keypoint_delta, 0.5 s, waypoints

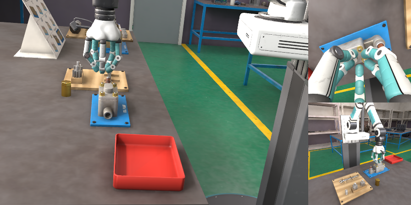R -133 307 1099, 0 100 0, 92 0 38, 21, tips 0 -19 147, 18 -6 146, 11 15 146, -11 15 146, -18 -6 146. Camera 441, 3 35 94, 100 -9 0

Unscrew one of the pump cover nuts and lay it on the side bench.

R502547500513499506484500496t500509500i492503500m496494500r505494500l508502500
